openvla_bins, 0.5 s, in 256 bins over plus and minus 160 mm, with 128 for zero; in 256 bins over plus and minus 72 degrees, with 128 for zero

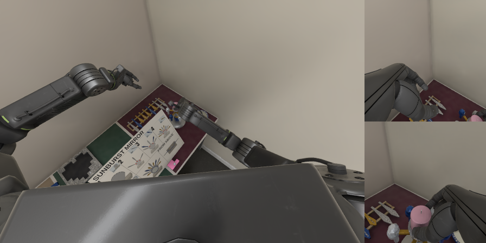R -34 -94 729, -52 18 84, 44 -79 44, 19, tips 13 16 105, 12 59 105, 6 38 52, -9 35 47, -18 35 43. L -192 -165 525, 53 20 82, 38 81 -44, 20, tips 13 -17 105, 13 -62 105, 5 -36 63, -8 -34 55, -18 -33 50. Base. Head -5 61. Camera 781, 0 -48 -88

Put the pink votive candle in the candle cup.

129 128 128 128 128 128 67 127 113 131 126 142 132 128 128 128 128 127 128 128 128 128 128 128 128 128 128 128 62 128 128 128 128 128 128 128 128 128 128 128 128 128 128 128 128 128 128 128 128
